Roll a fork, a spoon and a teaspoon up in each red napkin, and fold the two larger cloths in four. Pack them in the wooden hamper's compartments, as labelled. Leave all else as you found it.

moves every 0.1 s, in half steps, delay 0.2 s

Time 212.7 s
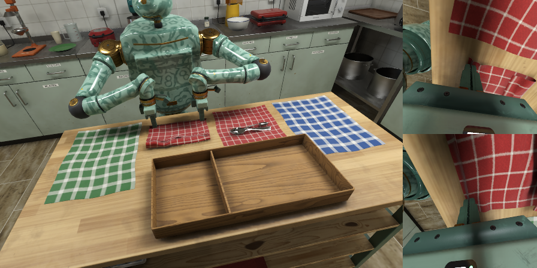C539 R435650454500600500518500402002e366612443 L492650462500600500517500402002e561599483

R501472486504500501500 L501472488504500501500
R500466483504500501500 L501468486504500501500
R500462483504500501500 L502466484504500501500
R500460483506500502500 L499464484504500501500
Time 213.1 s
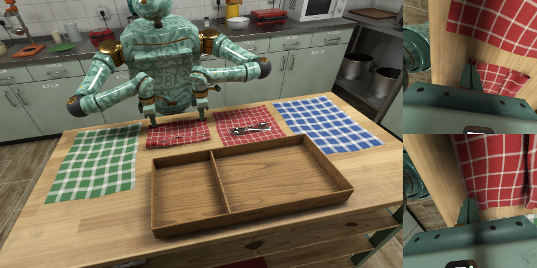C539 R435647451500600502517502401002e366609441 L492646460500600503517503402002e561596482

R500460483506500502500 L499464484506500502500
R501462481506500502500e504474491 L500466483506500502500
R502464480504500501500 L502466480504500501500
R503466475504500501500 L502468477504500501500
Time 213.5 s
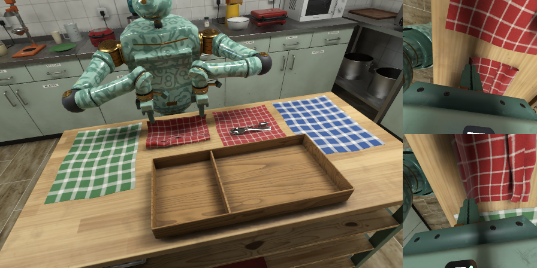C539 R436638447499600507517507402002e366600438 L492639456499600506517507402002e560590480

R503470472506500502500 L503472475506500502500
R503472468506500502500 L504474471506500502500
R505476466504500501500 L503476468504500501500
R505478466504500501500e505470494 L503480468506500499500
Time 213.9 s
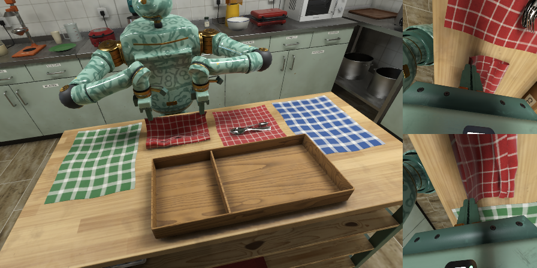C539 R436631442498599511517511402002e368595437 L493632451498599511517511402002e559585478

R506482465504500501500e506472495 L503484468506500499500
R505484462506500499500e511482495 L503486465504500501500
R504486461504500501500 L504488464503500502500
R505490459504500501500 L504492464504500501500
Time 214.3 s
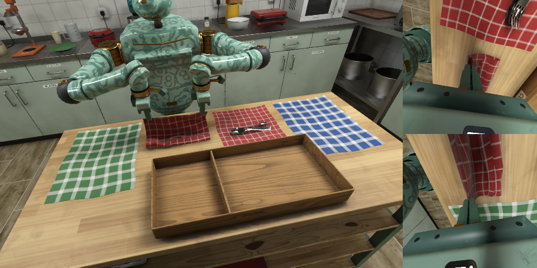C539 R437626434497599515517515403002e369589435 L494627443497599515517515403002e556581475

R506494460504500501500e516482494 L507494463504500501500
R505500462504500501500e516484494 L504498464504500501500
R505502462504500501500e520494497 L504502464504500501500
R506504465504500501500e522502496 L505504466504500501500
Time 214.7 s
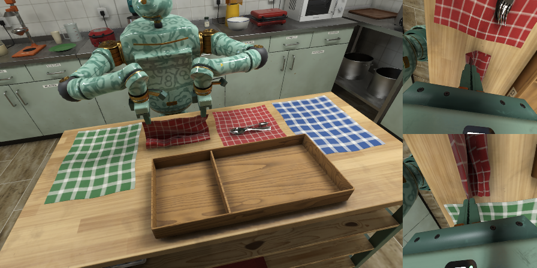C539 R438624425496598520517520403002e373585434 L495626435496598519517519403002e552580472

R505504466 L504504471504500501500
R503504475502500501500 L502504477
R503504482503500500500 L502502484500500500500
L502502494
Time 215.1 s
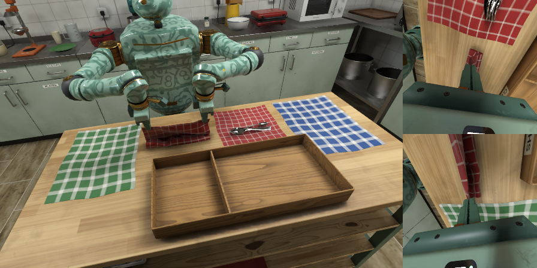C539 R440625416495597523516523404002e377585433 L496626428495597523517524404002e547580468

hold
hold
hold
L499500502502500501500
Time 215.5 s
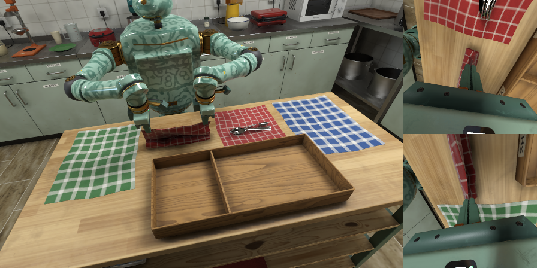C539 R440625414495597524516524404002e379585433 L496627425496597523517524404002e546581468

hold
R500500497502500501500 L500500497
R500504493 L500502493503500500500
R503508490504500501500 L501508488504500501500
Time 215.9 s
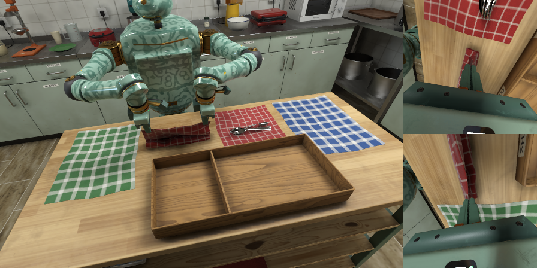C539 R440625414495597524516524404002e379585433 L496627425495597524517524404002e546581467

R503512485506500502500 L501512486506500502500
R503518482508500503500 L503516482508500503500
R503520482508500503500 L502518480509500501500
R503522482509500501500 L502520480509500501500
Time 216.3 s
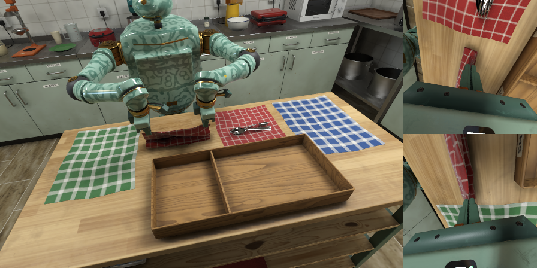C539 R440627411494596527516528405002e382586433 L497629423494596527516528405002e543582466

R502522484509500501500 L504522481509500501500
R503524485507500500500 L503524482509500501500
R504526488507500500500 L503524482507500500500
R503528490509500501500 L503524482506500502500
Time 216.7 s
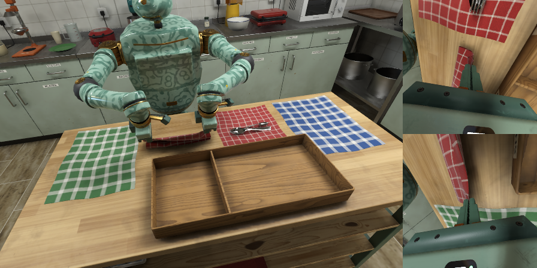C539 R441632407493594534516535408002e388587433 L497633418493594534516535408002e536584463

R501528491508500503500 L503524485508500503500
R502528494506500502500 L502526487509500501500
R501530496506500502500 L501528488507500500500
R501528496506500502500 L501526488504500501500
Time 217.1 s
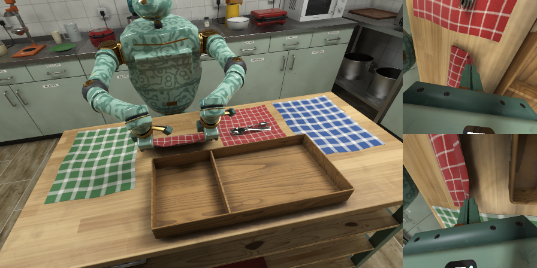C539 R442639405492591541515541410002e395590433 L498639414491591541515541410002e528587460

R501526498504500501500 L501526491504500501500
R502522501503500500500 L501522496
R500516500503500500500 L500514497503500500500
R500508500502500501500 L501508498
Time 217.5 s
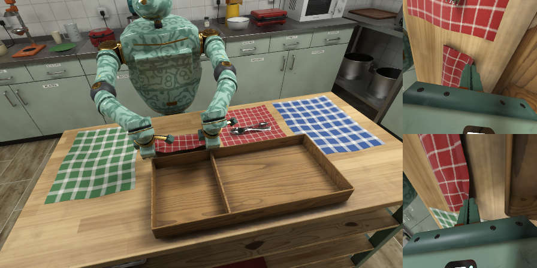C539 R442645404491589545515546412002e400593435 L499645412490589545515546413002e517590458

hold
hold
hold
hold
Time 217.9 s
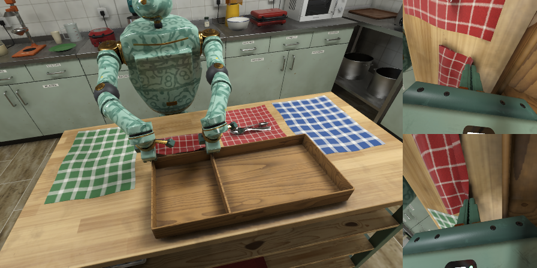C539 R442648404490588546515547413002e402595435 L499648411490588547515548413002e511591458

L499498502
L499496502
hold
hold
hold
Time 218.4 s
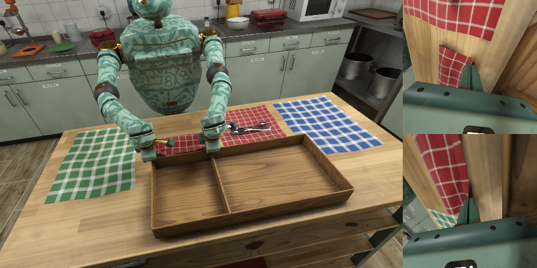C539 R442648404490588546514547413002e402595435 L499648411490588547515548413002e511591458

hold
hold
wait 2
R500498500500500500514 L502500501498502499514
R501498498501500498500 L503502500
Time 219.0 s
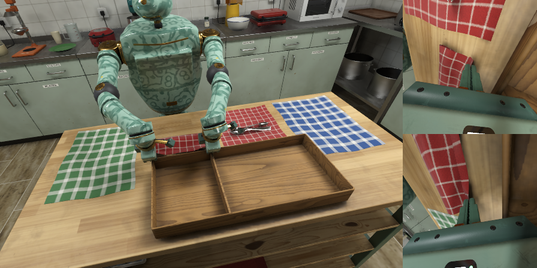C539 R442648404490588546514547413002e402595435 L499647411490588547515548413002e511591458

hold
hold
hold
hold
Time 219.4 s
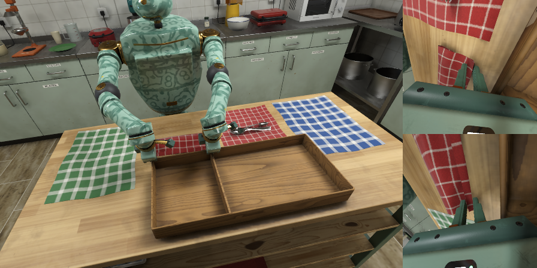C539 R442647403491588546515547413016e403594435 L499648411491588546514547413016e511591458

R500490497496500499500 L500488497496500499500
R502480494491500499504 L500478497492500497504
R502470494487500498500 L501470498488500496500
R504464495485500497514 L498464499484498498515
R506462502482502497500 L492462504482498497500
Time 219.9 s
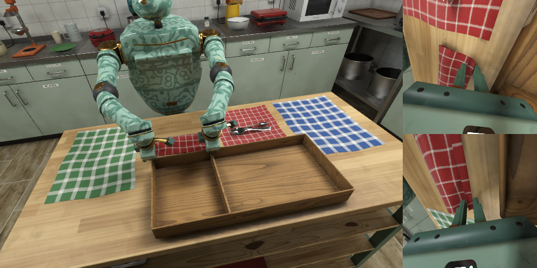C539 R442646402491590544515544412020e401593435 L499646411492590543515544412020e516590458

R510462510481500496516 L483462513481500496516
R517464524479500495500e460500498 L475464524480500498500
R521470535479500495514 L469470532480500498514e550496519
R521480540481500496500 L467482535481500496500
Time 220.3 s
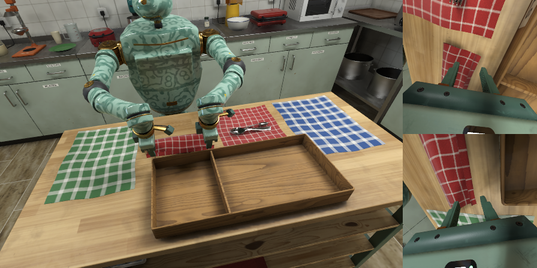C539 R444638402494595531516532406050e393591433 L497638411495595531516531406051e530586461

R518490540481500496510 L465492534482500497509
R515498541482500497500 L468500534482502497500
R514504542484500498507 L470504535484502498507
R511510540485500497500 L472510532487500498500
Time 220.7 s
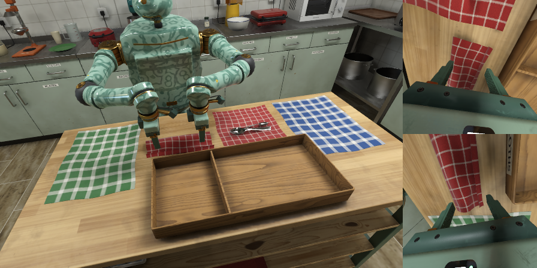C539 R448633410497599515517515403074e386592433 L490634418497599515517515403074e539586464

R509512536488500496504 L475512528487500498504
R506512529490500497500 L478512524490500497500
R504510522493500500500 L486510519494500498500
R502504511 L493506510497500500500
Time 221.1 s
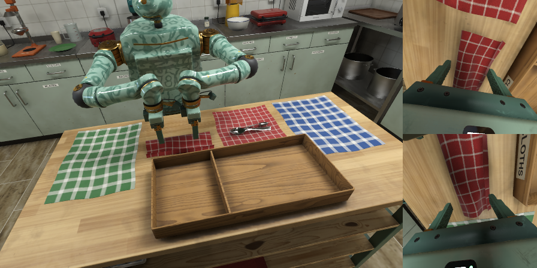C539 R451635419500600503517503401085e382594434 L484636424499600503517503402085e542588466

hold
R500500503
hold
R499500502
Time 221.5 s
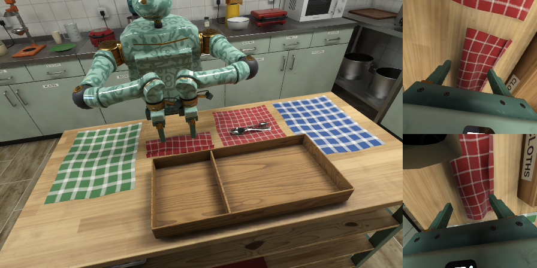C539 R452637421500600500517500401085e382595434 L482637427500600500517500401085e543589467

R500504500 L499504502
R500512500 L500510500
R500520500 L500518500
R500524500 L499522502
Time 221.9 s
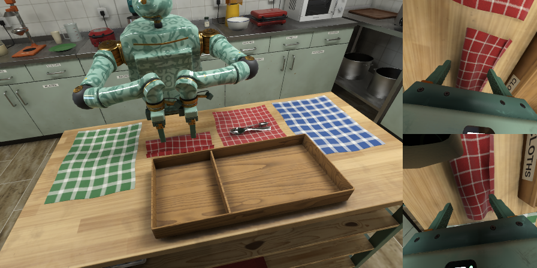C539 R452637422500600500517500401085e382596434 L482638427500600500517500401085e543589467

R500528500 L499526502
R499532502498500499500e499534509 L500528503
R499530502 L502526501
R500526500 L500524500
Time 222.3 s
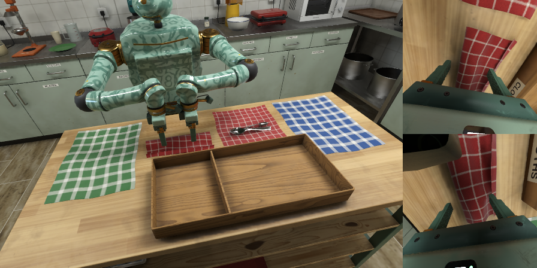C539 R452643421500600500517500401085e382600435 L482643427500600500517500401085e542592467

R500520500 L499518502
R499514502 L499512502
R499508502 L500506500
hold
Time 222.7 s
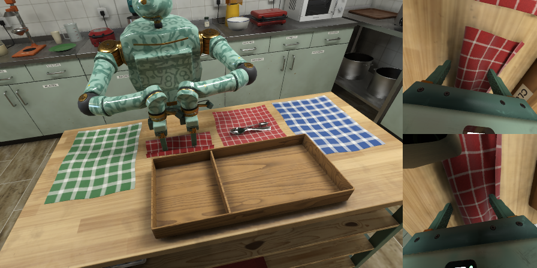C539 R452649421500600500517499401085e382605437 L482648427500600500517500401085e542596467

hold
hold
R500498500500500500497 L500498503500500500497
hold
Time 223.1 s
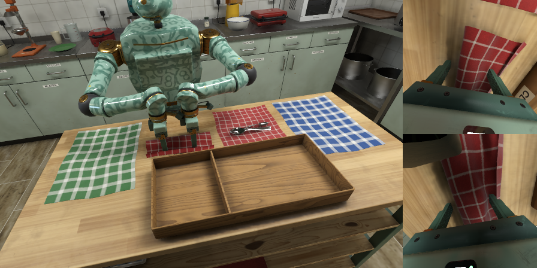C539 R451650421500600500517499401085e381606437 L482649427500600500517500401085e542597468

R502498501500500500497 L500498500498500499497
R500498503500500500497
R499500502500500500497 L499500502500500500497
R499500502500500500497
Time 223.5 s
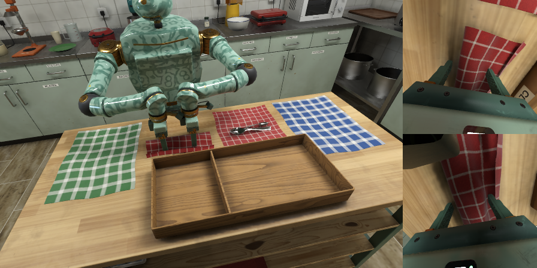C539 R452650421500600500517500401079e382606437 L482649427500600500517500401079e542597468

R500498500500500500497
R500498500
hold
R499500502500500500497 L500498500500500500497
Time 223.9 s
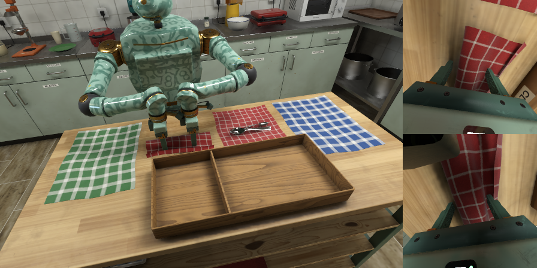C539 R452650421500600500517500401074e382606437 L482649427500600500517500401076e542597468

hold
R500498503500500500497 L499498502500500500497
hold
R500498500 L500498503500500500496
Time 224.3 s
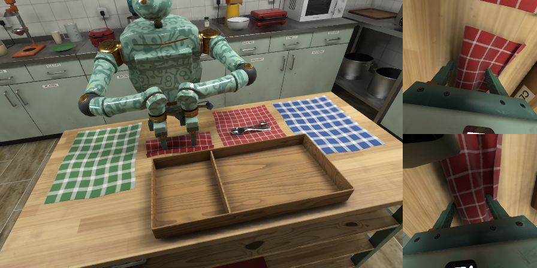C539 R451650421500600500517500401068e381606437 L482649426500600500517500401070e542597468

R500500500500500500497
L500500500500500500497
R499498502500500500497
R499498502 L499498502500500500497
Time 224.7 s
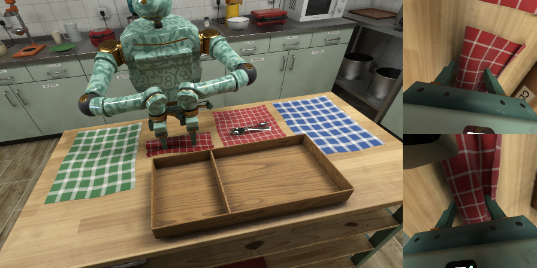C539 R452650421500600500517500401065e382606437 L482649427500600500517500401063e542597468

R500500500500500500497
hold
R499498502500500500497 L500500500
R499498502
